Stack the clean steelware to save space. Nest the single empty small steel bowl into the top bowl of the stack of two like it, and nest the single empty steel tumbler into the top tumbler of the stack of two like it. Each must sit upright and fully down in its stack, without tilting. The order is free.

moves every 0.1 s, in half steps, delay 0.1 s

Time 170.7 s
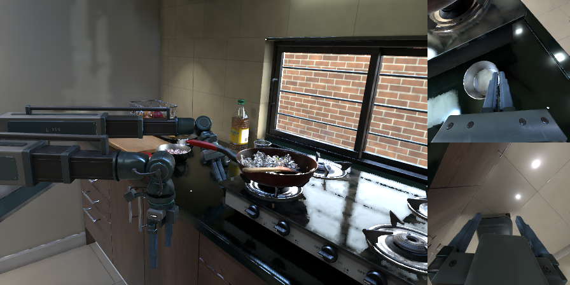C516 R472630420500600500474500403080e447567419 L516613494536574443409514461003e469567525

R497448499e502458499 L497448499e498458501
R499440498e502454499 L497438499e496454505
R498438501e502454499 L497438499e496454505
R497440499e502456499 L497444499e499456503
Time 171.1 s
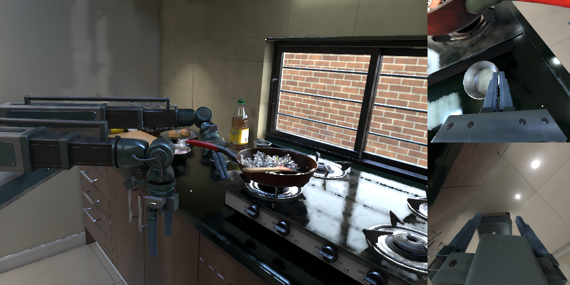C516 R472620420500600500474500403080e447557419 L516603494536573442409514460003e468557525

R497444499e502456499 L498450501e502456499
R499456498e502458499 L500460500e505458497
hold
hold
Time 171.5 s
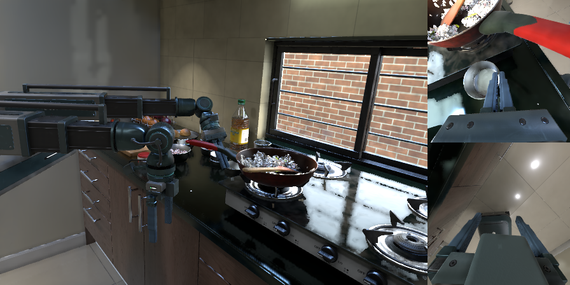C516 R472612420500600500474500403080e447549419 L516595494536574443409514461003e469549525

R498500501
L497496499
R497496499
L497496502
L495496518500496500500
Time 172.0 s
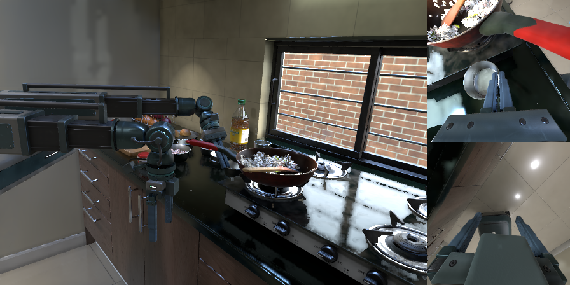C516 R471612420500600500474500403080e447549419 L516596494536574443409514461003e469549525

L492496539500492500500
L490496560500490500500
L487496574500488500500
L486496587500484500500
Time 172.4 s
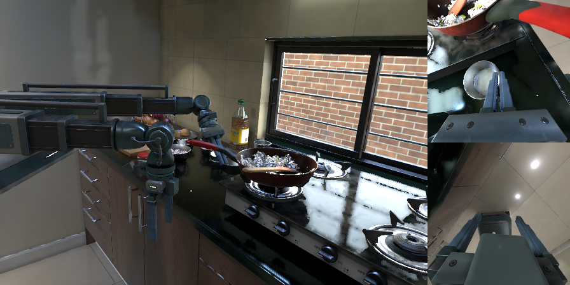C516 R471612420500600500474500403080e447549419 L514596505540574445412513454003e465549533

L485498597500482500500
L485498599502484499500
L483498600502484499500
L483498600500482500500
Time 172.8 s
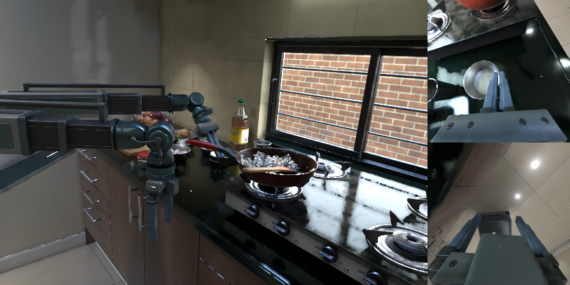C516 R471612420500600500474500403080e447549419 L511596527546574451418514444003e459549548

L484496598500482500500
L485498599500482500500
L485498597502484499500
L486498584502486499500
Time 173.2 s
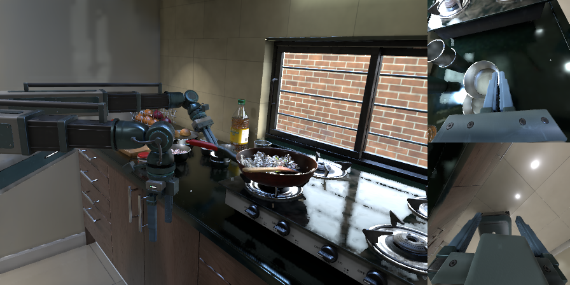C516 R472612420500600500474500403080e447549419 L508596548552574457426513434003e454549563

L489496565500490500500
L491496544500492500500
L493496529
L494498513
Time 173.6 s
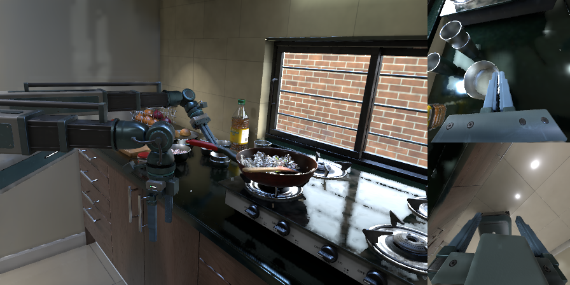C516 R472612420500600500474500403080e447549419 L507596559554574460430513429003e452549570

hold
hold
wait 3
R499508498e502510499 L499506498e499510498
R499522498e502526499 L499520498e499526498
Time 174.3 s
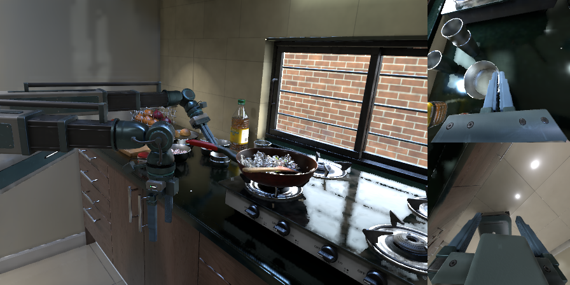C516 R472612420500600500474500403080e447550419 L507596559554574460430513430003e452550571

R497534499e502536499 L497532499e497536499
R497532499e500534500 L497530499e497534499
R497520499e502522499 L497518499e499522498
hold
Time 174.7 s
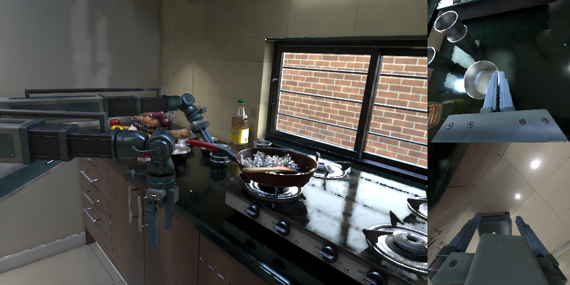C516 R472619420500600500474500403080e447556419 L507603559554574460430513430003e452556571

hold
L497494499500498500533
L497496499
hold
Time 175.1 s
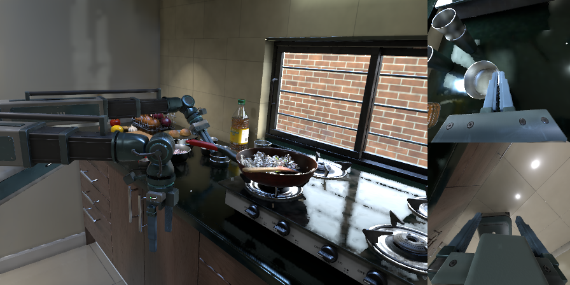C516 R472619420500600500474500403080e447556419 L507603559555574461431513429003e451556571

hold
hold
hold
hold
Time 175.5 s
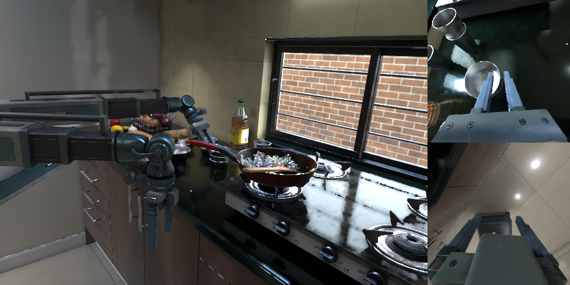C516 R472619420500600500474500403080e447556419 L507603559555574461431513429036e451556571

hold
hold
L497492499498502497500
L494482502494502494500
L493474504489502491500
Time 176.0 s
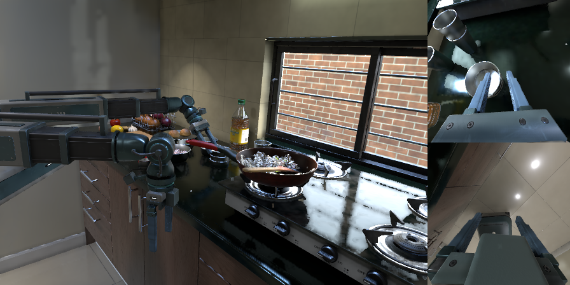C516 R472619420500600500474500403080e447556419 L506602560556572459431513429036e450556572

L492466506487502487500
L502468511487498487500
L521474517489488491540
L546484522493478497540
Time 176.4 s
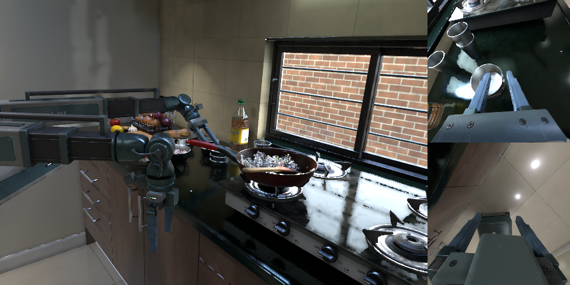C516 R471619420500600500474500403080e447556419 L508596562563563454434512426036e448556577

L564496527497472502540
L574502532498466504540
L577500535498464504540
L577496535497464502534
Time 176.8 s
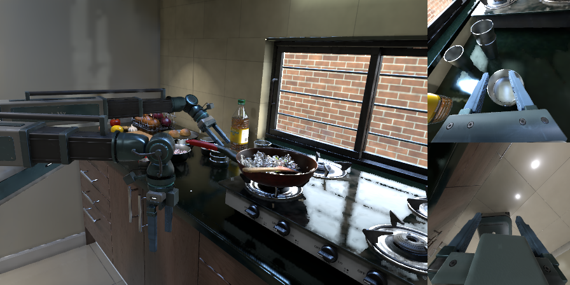C516 R472619420500600500474500403080e447556419 L523597569570564468452508412060e458556576

L578492534496464501500
L578488534496464498500
L578486534497466495500
L579480536494466492500
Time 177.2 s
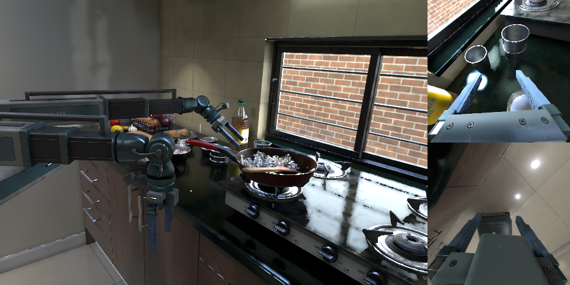C516 R472619420500600500474500403080e447556419 L540596577577562485477505403080e471556574

L580476533493466490500
L572476531495468489500
L564476527495474489500
L548476521496480491500
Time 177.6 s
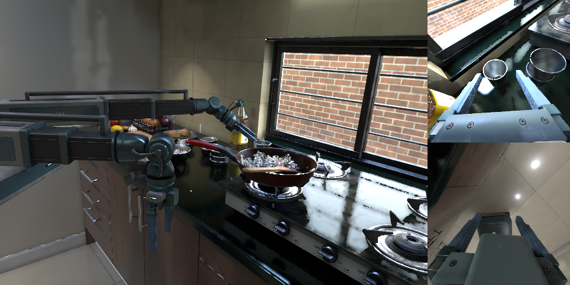C516 R471619420500600500474500403080e447556419 L556592583583556500499502400080e482556572

L536480517497486492500
L520486508498492494500
hold
L499494498
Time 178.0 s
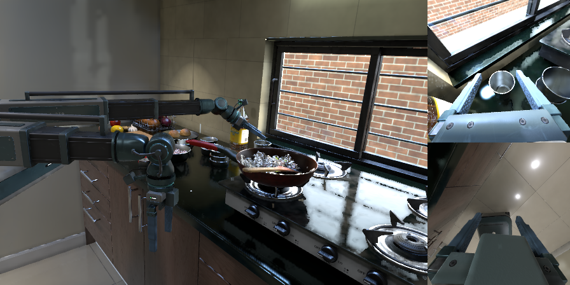C516 R471619420500600500474500403080e447556419 L562590586585553505506500400080e486556572

hold
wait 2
L502514496499500510500
L507534496498500523500
L511548495498500530500
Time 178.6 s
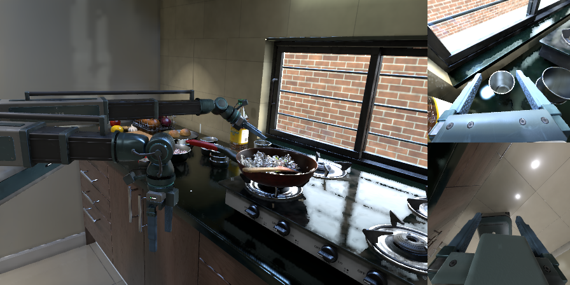C516 R471619420500600500474500403080e447556419 L562592586582557505506500400080e490556572

L511550498498500533500
L507540500499500527500
L504528499500500522500
L499512498
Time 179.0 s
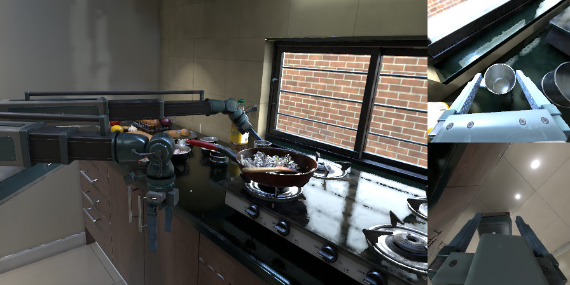C516 R472619420500600500474500403080e447556419 L565602586569572504506500400080e500556573

hold
L497496499
L499496498
L499496498500500500500
hold
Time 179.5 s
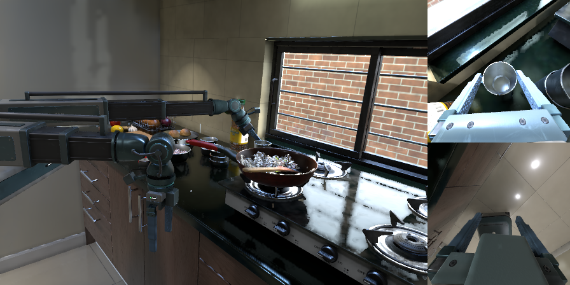C516 R471619420500600500474500403080e447556419 L565603585566575504506500400080e500556573

hold
hold
hold
L499494498500500500496
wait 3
L497496499500500500496
hold
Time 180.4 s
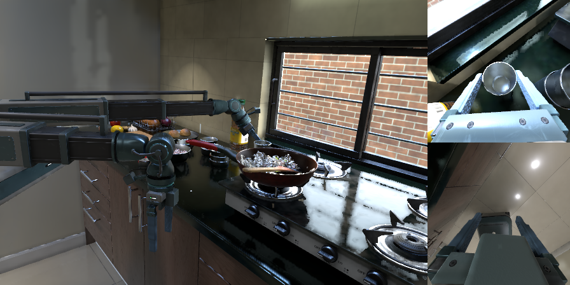C516 R471619420500600500474500403080e447556419 L565603585566575504506500400072e501556573

L497496499500500500496
hold
L499496498500500500496
hold
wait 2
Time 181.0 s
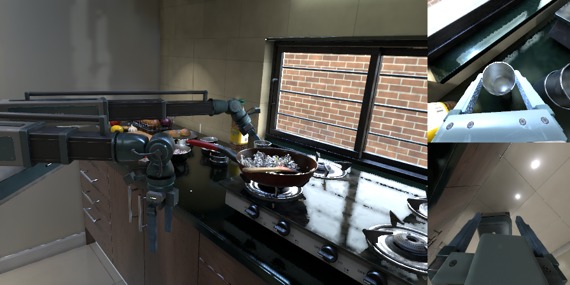C516 R471619420500600500474500403080e447556419 L565603585566575504506500400068e501556573

R499494498 L497492499
R499484498e502488499 L497482499e500488500
R497472499e502474499 L497468499e500474500
R497458499e502464499 L499456498e499464498
R497448499e502456499 L499444498e496456498
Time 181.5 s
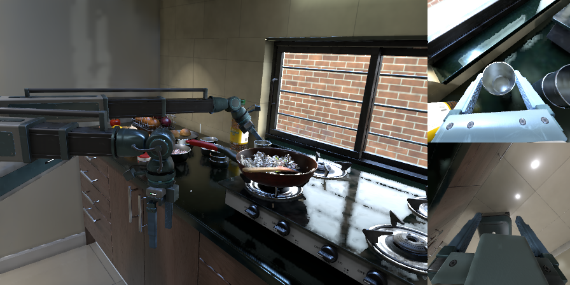C516 R471614420500600500474500403080e447551419 L565599585566575504506500400068e501551573

R499438498e502454499 L499434498e493454497
R499438498e502454499 L496436498e493454497
R499440498e502456499 L497442499e497456499
R497440499e502456499 L497444499e500456500
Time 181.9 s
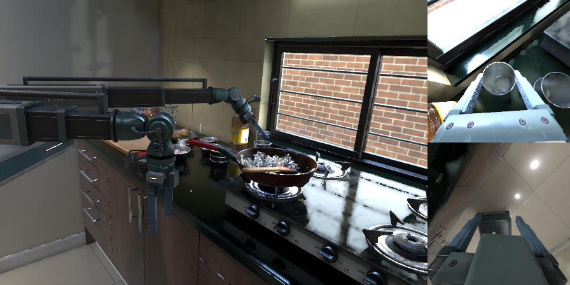C516 R472604420500600500474500403080e447541419 L565588585568573504506500400068e500541573

R497438499e502456499 L497442499e499456498
R497440499e502456499 L497444499e499456498
R499440498e502456499 L499444498e502456499
R499440498e502456499 L499442498e499456498
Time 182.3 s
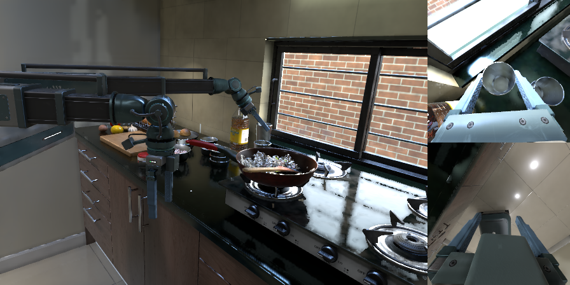C516 R472594420500600500474500403080e447531419 L565578585568574504506500400068e500531573

R499440498e502456499 L498444497e499456498
R497440499e502456499 L496444498e499456498
R497446499e502456499 L497448499e503456498
R497456499e502460499 L497460499e507460500
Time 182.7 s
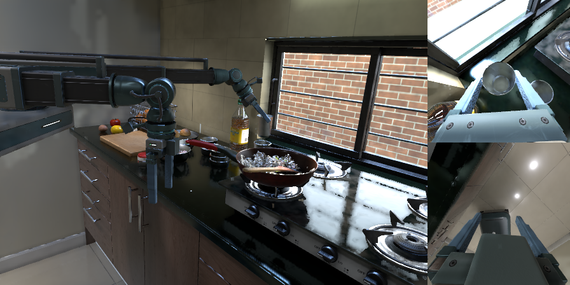C516 R472584420500600500474500403080e447521419 L565568585567574504506500400068e500521573

R499474498e502476499 L499476498e507476500
hold
hold
R496498498
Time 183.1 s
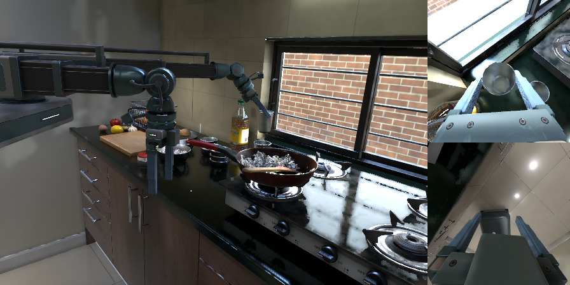C516 R472581420500600500474500403080e447518419 L565566585566575504506500400068e501518573

hold
hold
L494494480
L490494461500504500500
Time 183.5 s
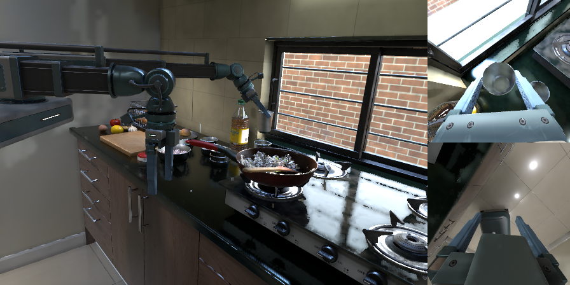C516 R472581420500600500474500403080e447518419 L565566584566575504506500400068e500518572

L487494441500506500500
L485494431500508500500
L482494416500508500500
L481494411500510500500
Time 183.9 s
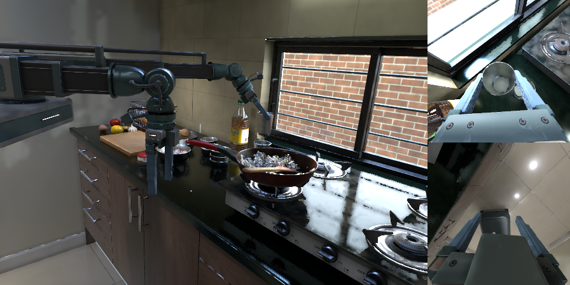C516 R472581420500600500474500403080e447518419 L562566570567575500501500400068e497518561

L483496420500508500500
L485496438500506500500
L490496456500506500500
L493496471
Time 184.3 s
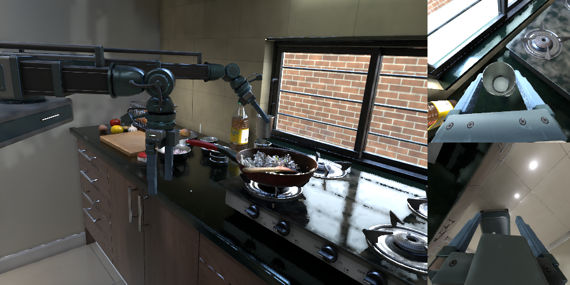C516 R472581420500600500474500403080e447518419 L559565556567575497496500400068e494518550

L496496486
hold
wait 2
R497506499e503510501 L497504499e500510500
R497522499e503526501 L496520498e500526500
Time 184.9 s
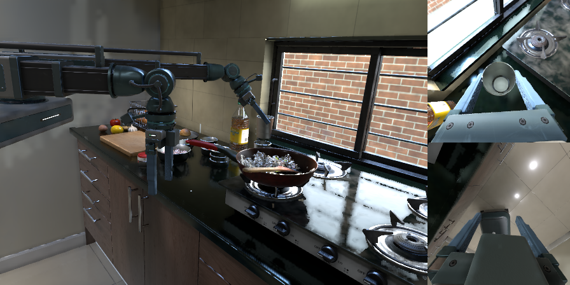C516 R472581420500600500474500403080e447519419 L559566554566575497495500400068e494519549

R500540500e503538501 L497538499e503538501
R500550500e504546499 L499550498e507546500
R497556499e502546499 L499554498e508546502
R496554498e502546499 L499550498e506546501
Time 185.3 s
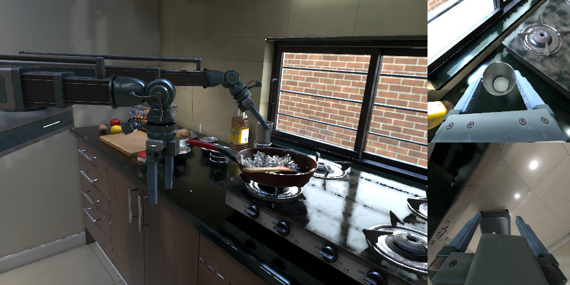C516 R472590420500600500474500403080e447528419 L559575554565576497495500400068e494528549

R497548499e502544499 L497540499e498544501
R499534498e502538499 L497526499e493538500
hold
hold
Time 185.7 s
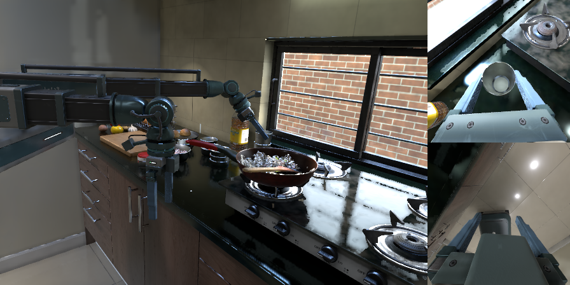C516 R472598420500600500474500403080e447536419 L559583554566575497495500400068e494536549

R497494499
hold
hold
L496496498500500500512
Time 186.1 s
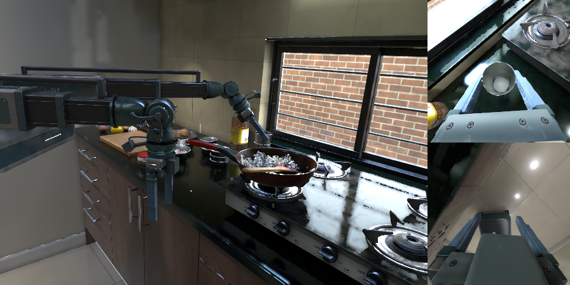C516 R472598420500600500474500403080e447535419 L559583554566575497495500400068e494535549

hold
hold
hold
hold
hold
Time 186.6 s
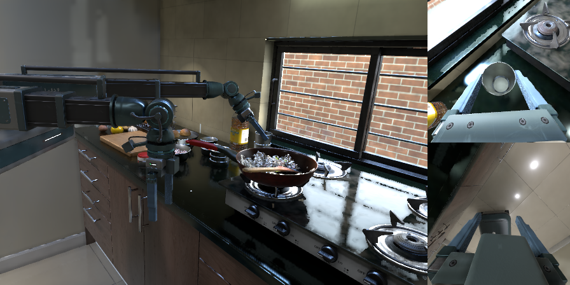C516 R472598420500600500474500403080e447535419 L559583554566575497495500400080e494535549

L497492499501500497500
L493484500500502493500
L486476500498502487500
L481466501498500479500
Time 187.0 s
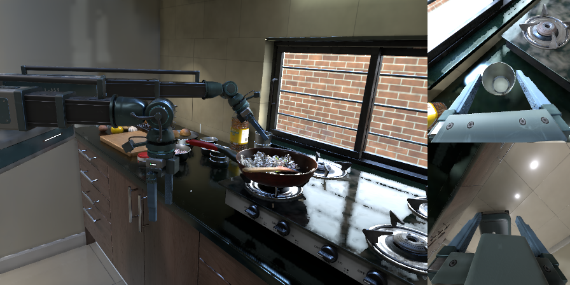C516 R472598420500600500474500403080e447535419 L558581554569572496494500400080e490535549

L474458501499500477500
L460452501499498474500
L443456502499498477500
L425472502500496486500
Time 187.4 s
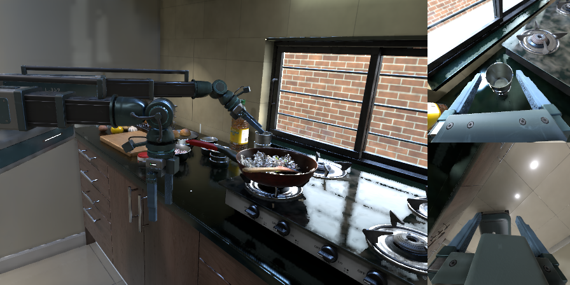C516 R472598420500600500474500403080e447535419 L552573555580560496495500400080e475535549

L418488504
L423496504500496500500
L436498505500496500500
L453496502500496500500
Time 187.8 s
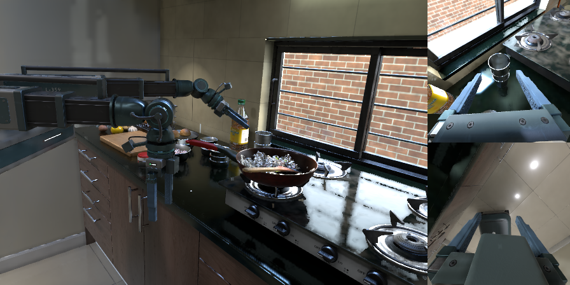C516 R471598420500600500474500403080e447535419 L536571556583556498498500400080e460535548

L468496502
L484498501
hold
hold
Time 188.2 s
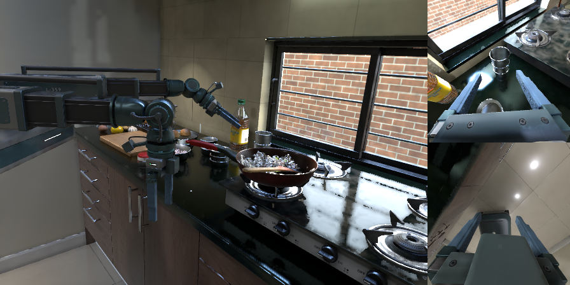C516 R472598420500600500474500403080e447535419 L530571556583556499499500400080e456535547

hold
hold
hold
hold
